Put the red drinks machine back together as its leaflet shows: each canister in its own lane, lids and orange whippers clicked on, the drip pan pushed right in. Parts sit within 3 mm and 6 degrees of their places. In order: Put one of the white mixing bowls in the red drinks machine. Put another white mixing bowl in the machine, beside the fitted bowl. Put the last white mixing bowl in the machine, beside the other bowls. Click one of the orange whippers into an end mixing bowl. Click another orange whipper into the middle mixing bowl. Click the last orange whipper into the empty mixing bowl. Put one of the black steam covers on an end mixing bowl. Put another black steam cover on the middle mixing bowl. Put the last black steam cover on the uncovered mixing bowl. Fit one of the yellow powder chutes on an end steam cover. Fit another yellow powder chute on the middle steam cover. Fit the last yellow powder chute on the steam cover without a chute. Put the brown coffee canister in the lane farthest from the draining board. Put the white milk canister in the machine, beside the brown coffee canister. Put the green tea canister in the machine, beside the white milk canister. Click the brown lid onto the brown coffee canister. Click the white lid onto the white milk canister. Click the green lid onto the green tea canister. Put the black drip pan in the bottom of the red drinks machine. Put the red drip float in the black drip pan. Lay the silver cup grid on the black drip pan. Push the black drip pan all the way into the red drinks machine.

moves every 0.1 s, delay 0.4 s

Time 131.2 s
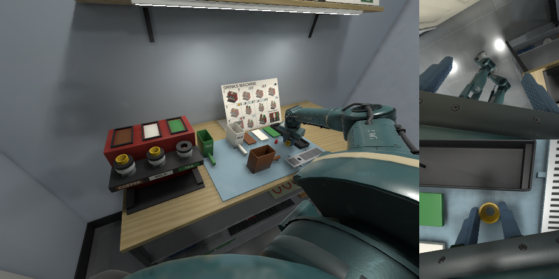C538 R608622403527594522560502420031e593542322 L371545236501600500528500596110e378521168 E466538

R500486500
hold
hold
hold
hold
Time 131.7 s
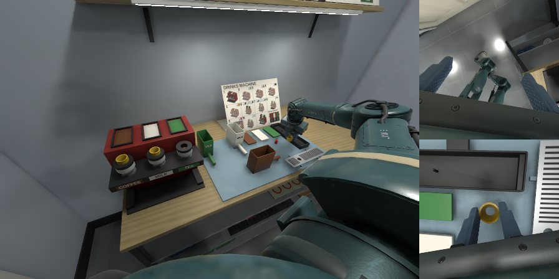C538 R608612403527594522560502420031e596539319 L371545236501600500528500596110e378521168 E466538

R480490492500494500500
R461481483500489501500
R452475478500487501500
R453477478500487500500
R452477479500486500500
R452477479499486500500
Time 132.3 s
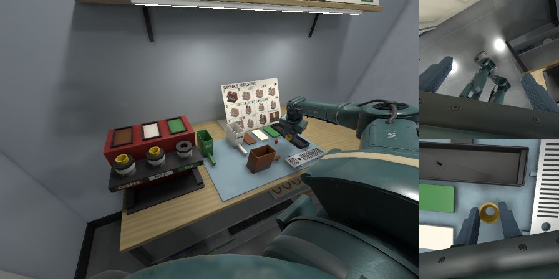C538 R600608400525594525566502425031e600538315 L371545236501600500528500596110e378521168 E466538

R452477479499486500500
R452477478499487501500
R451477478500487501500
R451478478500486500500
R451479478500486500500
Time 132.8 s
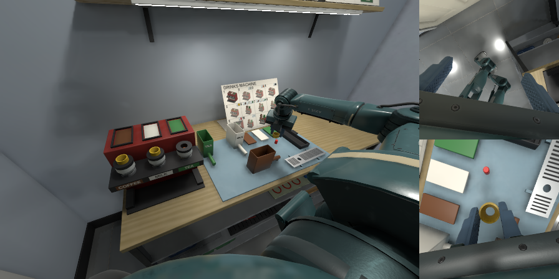C538 R575595389519593530583502444031e605538309 L371545236501600500528500596110e378521168 E466538

R450480478499486501500
R449481477499486501500
R450482478500486500500e485492517 Le500500501
R450484477500486500500e482490518
R450484478500486500500e481490519
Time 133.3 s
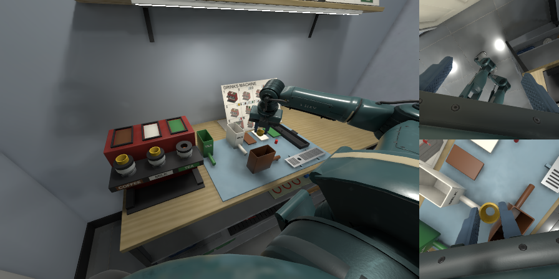C538 R549584377510593534594502467031e603537312 L371545236501600500528500596110e378521168 E466538

R450486477499485500500e475488521
R450486477500485500500
R449487476500485500500
R448488476500486500500
R448488476500486500500
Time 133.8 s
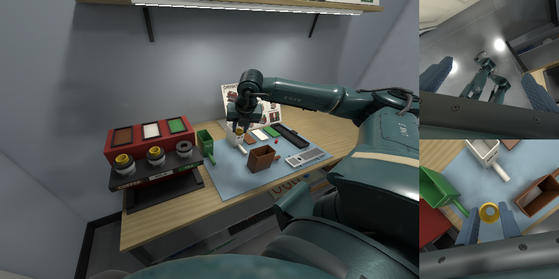C538 R522575365501593536600502492031e593532322 L371545236501600500528500596110e378521169 E466538

R449489476499485501500e462487517
R449488476499485501500e461484514
R450490477500486500500
R457497481500488500500
R467505485500491501500
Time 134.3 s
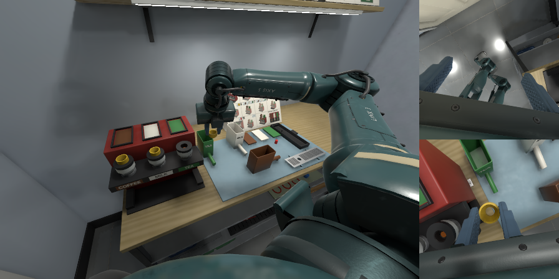C538 R495569352492593535598501519031e574525333 L371545236501600500528500596110e378522168 E466538

R483506492500495501500
R495503497
hold
hold
R500500500
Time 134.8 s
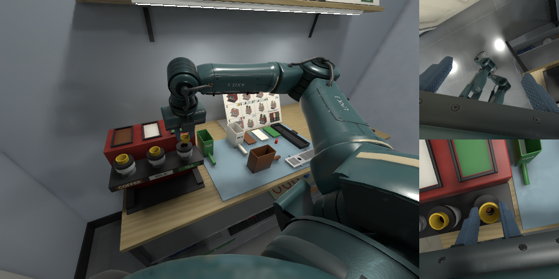C538 R476567343486593533593501537031e557521338 L371544236501600500528500596110e378521169 E466538

hold
R500501501
R499504501
R499507501
R500509500
R500510500
R500509500
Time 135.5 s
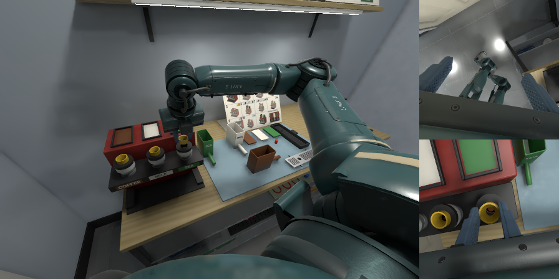C538 R475568343485593533593501537031e557521338 L371544236501600500528500596110e378521169 E466538

R500507500
hold
hold
R500501501500500500514
hold
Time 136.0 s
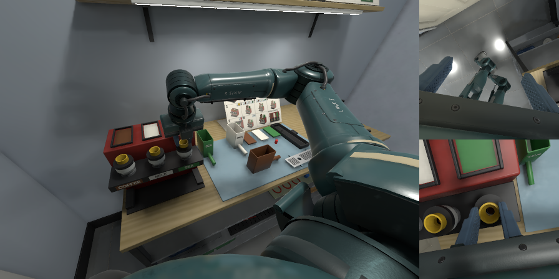C538 R475573343485593533593501537031e557524338 L371544236501600500528500596110e378521169 E466538

hold
hold
R500497500
R501483500500499500500
R505469501500497500500
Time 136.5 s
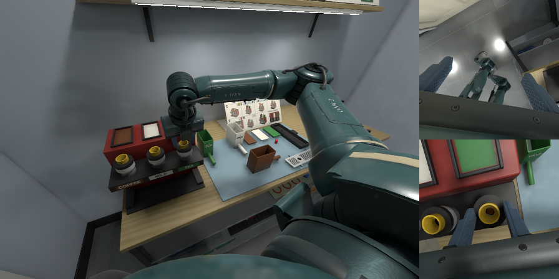C538 R475573343485593533593501537045e557524338 L371544236501600500528500596110e378521169 E466538

R517475505500490500500
R528491508500484501522
R534500510500481501500
R534502510500480501500
R534504509500480500500
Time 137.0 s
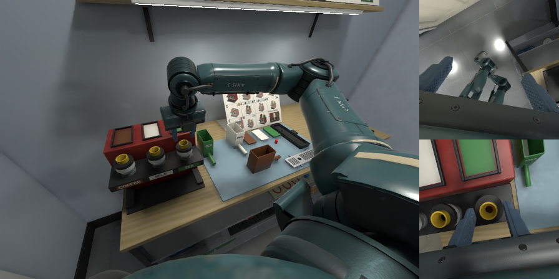C538 R478564344483593532590501543045e562521337 L371545236501600500528500596110e378521169 E466538

R535507509500480500500
R535508510501479501500
R534509510501479501500
R534510509500480501500
R535511509500480501500
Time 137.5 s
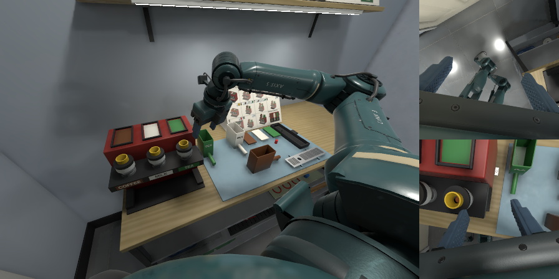C538 R497566349472593524569502572067e585529327 L371544236501600500528500596110e378521169 E466538

R535512509500480501500
R535512509500480500500
R535512509501480500500
R536513509501479501500
R536513508500479501500
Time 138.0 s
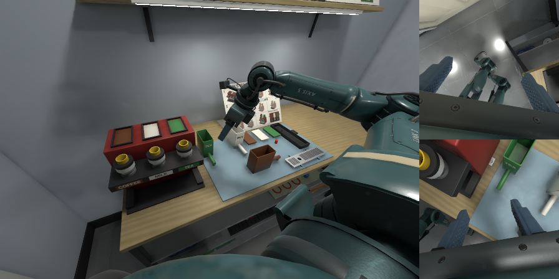C538 R515571354462592513538503592067e601535314 L371544236501600500528500596110e378521169 E466538

R536513508500480501500
R536513509501480500500
R536512509501480500500
R536513509500479501500
R535515508500480501500
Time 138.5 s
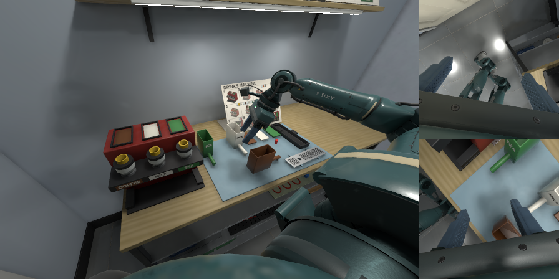C538 R534578359459591499502502600067e608537305 L371544236501600500528500596110e378521169 E466538

R528520507501484500500
R520524505501489500500
R511516503500494500500
R504506501
hold
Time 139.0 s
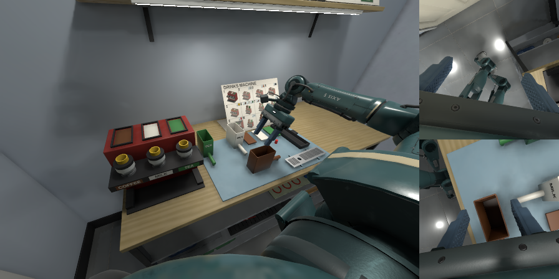C538 R552586363460591486468500595067e608537304 L371544236501600500528500596110e378521169 E466538

hold
R501510497
R502519495
R502523496500499499500
R501521499
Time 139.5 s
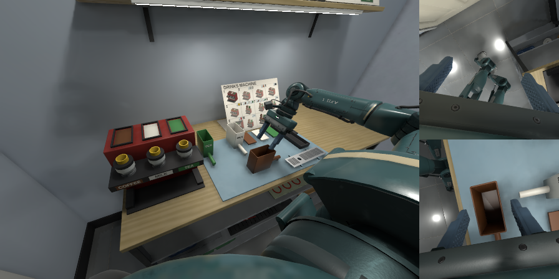C538 R555590364461591484463500593067e608537305 L371544236501600500528500596110e378521169 E466538

R500521500
R500521500
R500521500
R500519500
R500511500
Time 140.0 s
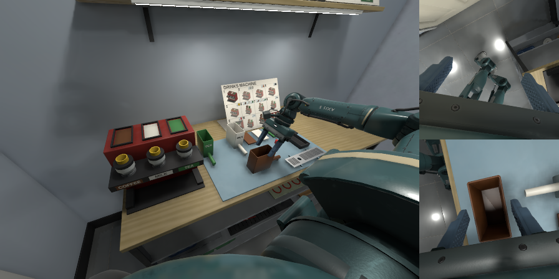C538 R555601363461591484462500593067e608537305 L371544236501600500528500596110e378521169 E466538

R500504500
hold
R500500500500500500460
R500500500500500500460
R500500500500500500460
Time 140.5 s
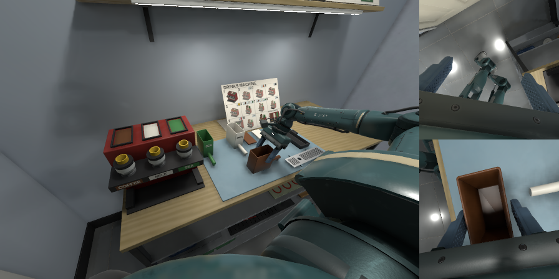C538 R555608363461591484462500593067e607538306 L371544236501600500528500596110e378521169 E466538

R500500500500500500460
R500500500500500500490
R500500500500500500490
R500498500500500500490
R500485500
R500471500
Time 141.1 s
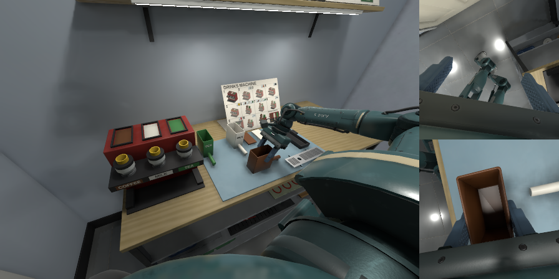C538 R555608363461591484462500593053e607538306 L371544236501600500528500596110e378521169 E466538

R500465500
R500467500
R500479501
hold
R500499500
hold
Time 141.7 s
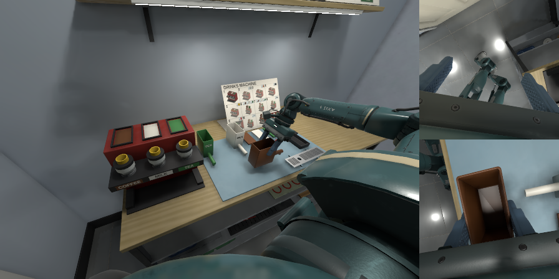C538 R555595363461591484462500593053e609537304 L371544236501600500528500596110e378521169 E466538

R497497499500501500500
R485485494500506500500
R472470488501511500500
R465462484501513500500
R464461484500513501500
R464462485499513501500
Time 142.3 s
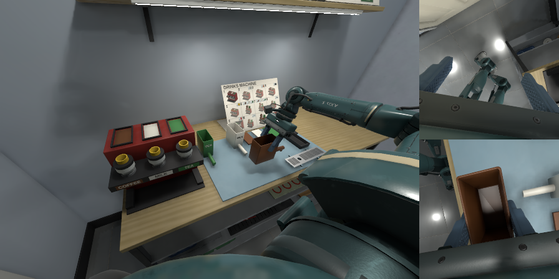C538 R554592362461591485464500593053e609537303 L371544236501600500528500596110e378521168 E466538

R464463485500513500500
R462463485500514500500
R461464486500515501500
R459466488500515501500
R457469489500515500500
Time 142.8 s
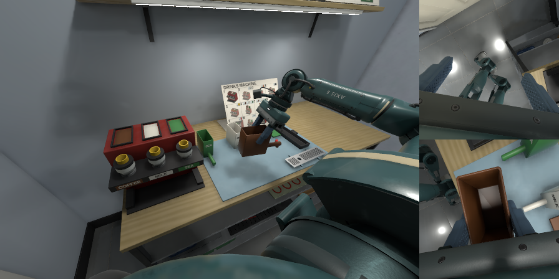C538 R536573354458591494486500599053e609536304 L371544236501600500528500596110e378521169 E466538

R454472490500516500500e472490530
R453476492500517501500e469485530
R451479495500517501500
R450483497500517500500
R448486499500517500500
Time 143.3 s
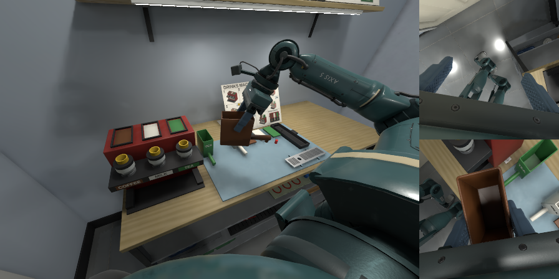C538 R515555347459591506513500599053e599533317 L371544236501600500528500596110e378521169 E466538

R447489500500517501500
R447493501500517501500
R447495503501518501500
R447498505501518501500e445482511
R447499505500517501500
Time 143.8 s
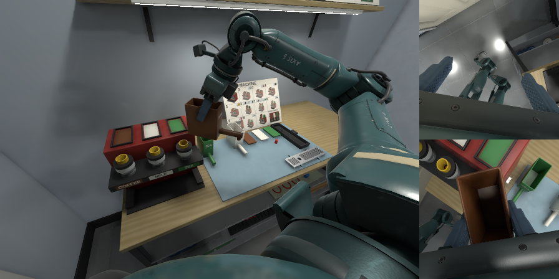C538 R488545345462591518543500590053e575524332 L371544236501600500528500596110e378521169 E466538

R448500505500516501500
R448500505501517500500
R447500506501517500500
R447500506501517501500
R448500506500517501500
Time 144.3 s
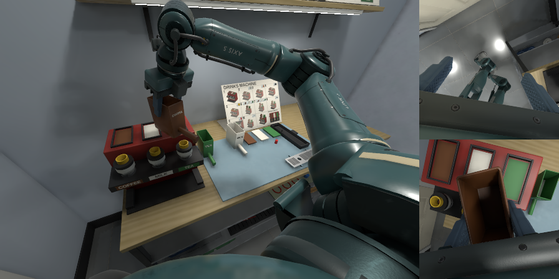C538 R460544347469591528569501573053e546516338 L371545236501600500528500596110e378521169 E466538

R450501505500516501500
R459507504501513501500
R470513503501510501500
R485510503
R495504503500502500500
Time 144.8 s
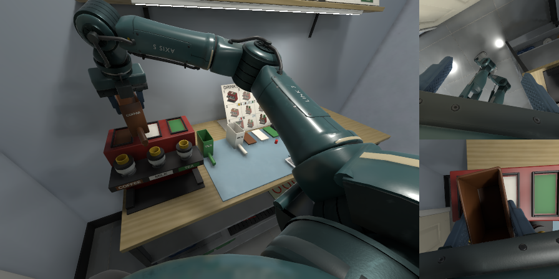C538 R432544350479591536588501548053e513512331 L371545236501600500528500596110e378521168 E466538

hold
hold
R501500500
hold
R501502499497500501500
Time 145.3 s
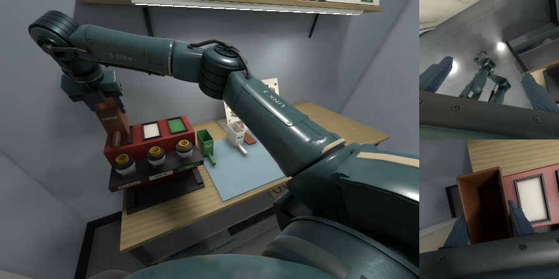C538 R421548351483590540593501537053e504514326 L371545236501600500528500596110e378521168 E466538

R500506498493499504500
R500509498493499504500
R501511498496500502500
R501509501
R502504506
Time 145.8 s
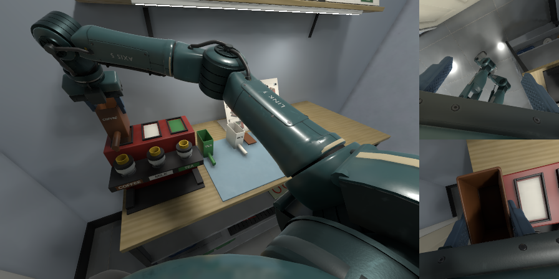C538 R421549351481591535593505537053e505515328 L371545236501600500528500596110e378521169 E466538

R502502506502500498500
R500504501505500496500
R498506498507500495500
R498507498
R498505499502500498500
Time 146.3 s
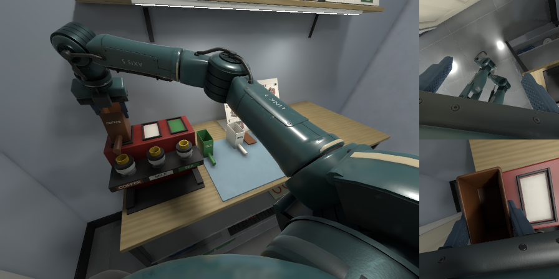C538 R422552351479592532592507538053e506517329 L371545236501600500528500596110e378521169 E466538

hold
hold
hold
hold
R499503500501500500511
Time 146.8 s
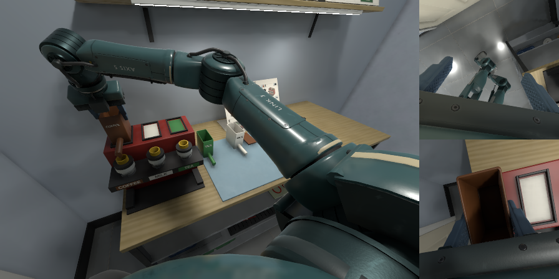C538 R421554351484591538593501538053e503517327 L371545236501600500528500596110e378521169 E466538

hold
hold
hold
R500491499
R500474500
R500461500
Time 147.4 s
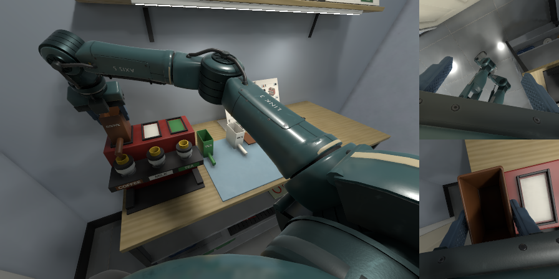C538 R421555350484591538593500538064e503517327 L371545236501600500528500596110e378521168 E466538

R500457500
R510466505
R527483514
R542498522500501500503
R549508526
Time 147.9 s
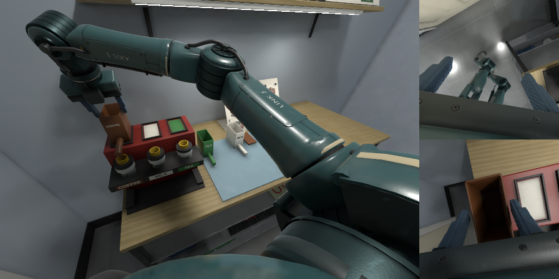C538 R421543350484591539593500538064e502511324 L371545236501600500528500596110e378521169 E466538

R550513526
R549515525
R549515525
R550515526
R549516526e547511506
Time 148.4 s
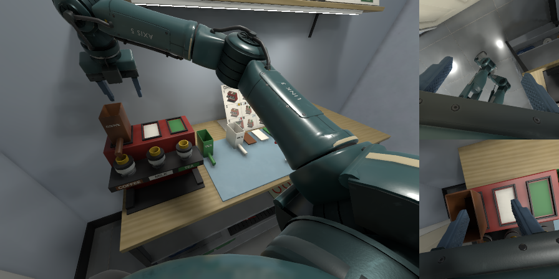C538 R438539360484591539593500537067e522511333 L371545236501600500528500596110e378521168 E466538

R549518525e546511503
R548519524
R548521524
R547522524
R546523524
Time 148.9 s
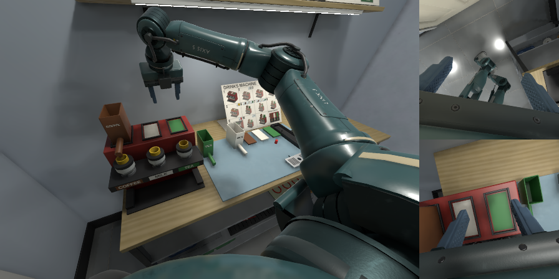C538 R465547373484590539593500537067e547517338 L371544236501600500528500596110e378521168 E466538

R546524524
R546526523
R546527523
R545528523
R544528523
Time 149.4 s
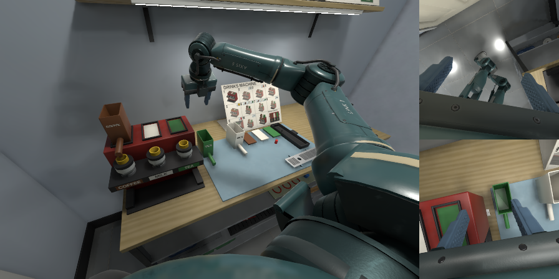C538 R490558386484590540593500537067e568526336 L371545236501600500528500596110e378521169 E466538

R544528523
R544528523
R543528522
R536529518e510505493
R525530512e506505496
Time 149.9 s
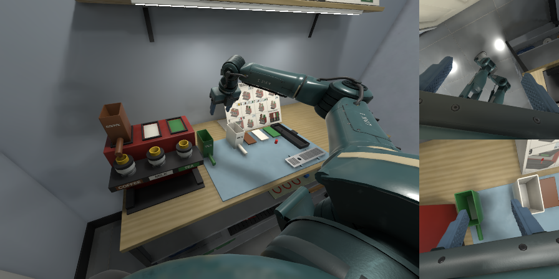C538 R514573398484590540593500537067e582533330 L371545236501600500528500596110e378521169 E466538

R513523506500500500500e502504498
R505512502
R501502501
hold
hold
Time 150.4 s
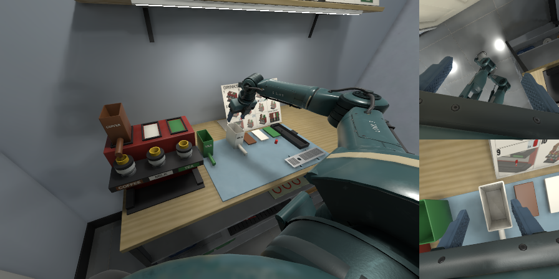C538 R532588408484590540593500537067e587537327 L371545236501600500528500596110e378522169 E466538

R499510500501500500500
R498520500502500501500
R499524500
R500521500
R500520500
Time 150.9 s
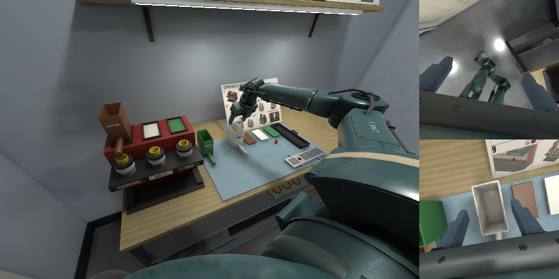C538 R532591408484590540593500537067e587537327 L371544236501600500528500596110e378521169 E466538

R500521500
R500521500
R500519500
R500512499
hold
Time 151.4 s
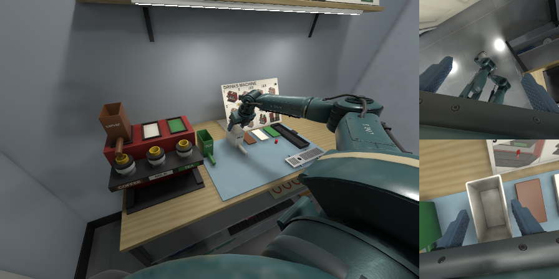C538 R532603408484590541593500537067e586540327 L371544236501600500528500596110e378521169 E466538

hold
R501499500500500500460
R500500501500500500460
R500500501500500500460
R500500500500500500460
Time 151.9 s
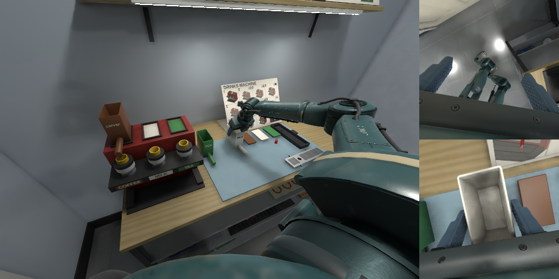C538 R532608408483590541593500537067e586541328 L371544236501600500528500596110e378521169 E466538

R500498500500500500490
R500486500500500500490
R499471500500500500490
R499464500
R499466500
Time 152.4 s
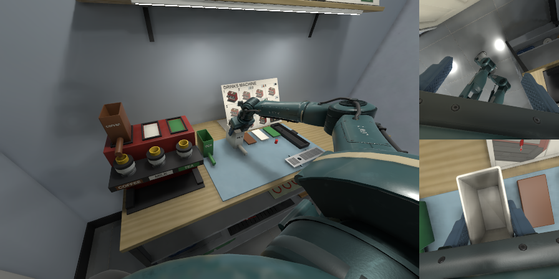C538 R532608408484590541593500537054e586541327 L371544236501600500528500596110e378521169 E466538

R500479500
R501492500
hold
hold
R488485488
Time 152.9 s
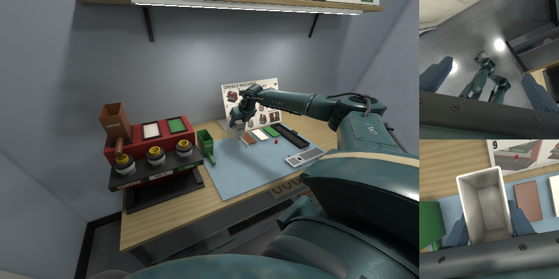C538 R532593408483590541593500537053e587538327 L371544236501600500528500596110e378521169 E466538

R477470476
R472461470e501489498
R472462470e498488501
R472463470
R472463470
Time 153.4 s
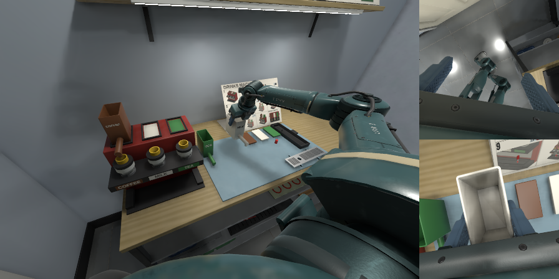C538 R527587403483590541593500537053e588537326 L371544236501600500528500596110e378521168 E466538

R471463470
R469464470
R467465471
R466467472
R463471473499500500500e472482512
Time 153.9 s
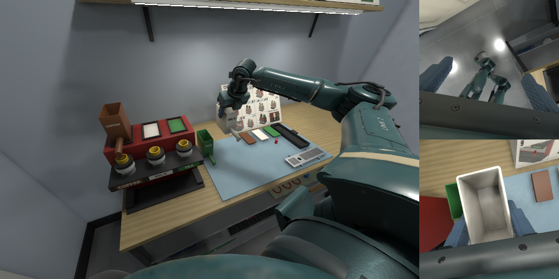C538 R513567387484590541593500537053e586531327 L371544236501600500528500596110e378521169 E466538

R460473475e468480512
R456477477e462481512
R453480479e459484511
R451486482e455485509
R449490485e453485506
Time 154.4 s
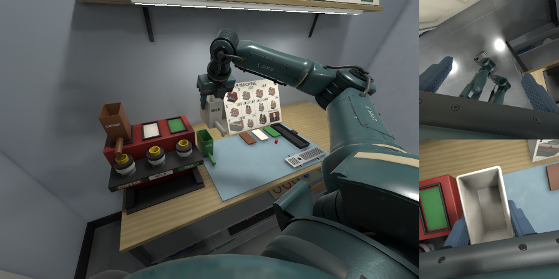C538 R494551373484590540593500537053e573523333 L371544236501600500528500596110e378521169 E466538

R447495487
R447498489500499500500
R447500490
R448502491500500500500
R457507492
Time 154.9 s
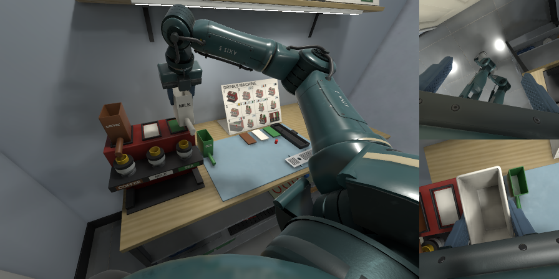C538 R468544364484590540593500537053e549515337 L371544236501600500528500596110e378521169 E466538

R469512494
R484510498
R495504500
hold
hold
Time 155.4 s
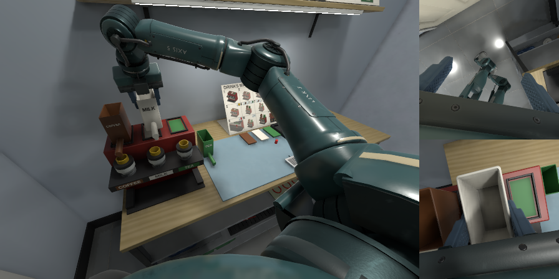C538 R444547359484591539593500537053e526514336 L371544236501600500528500596110e378521169 E466538

hold
hold
hold
R501499500
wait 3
R501504501496500503500
R501508502493500505500
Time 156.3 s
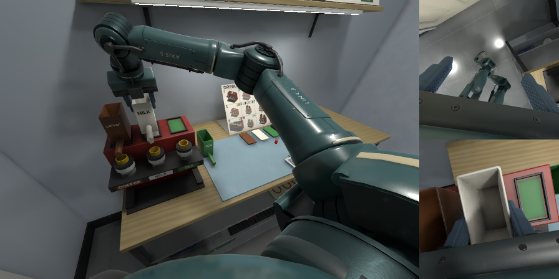C538 R443548359484591539593500537053e525515335 L371544236501600500528500596110e378521169 E466538

R501511503494500504500
R501510502
R502506503
R503503506501500499500
R501505504504500497500
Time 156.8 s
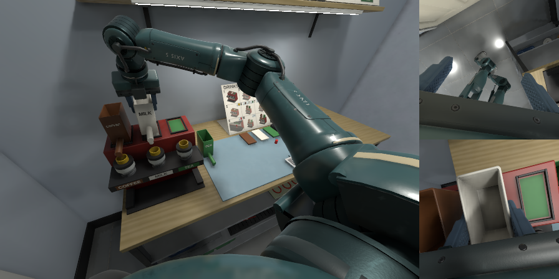C538 R443551360480592533593507537053e527518337 L371544236501600500528500596110e378521168 E466538

R499505499507500495500
R498507498
R498506499503500498500
R499504500501500499500
R499504501
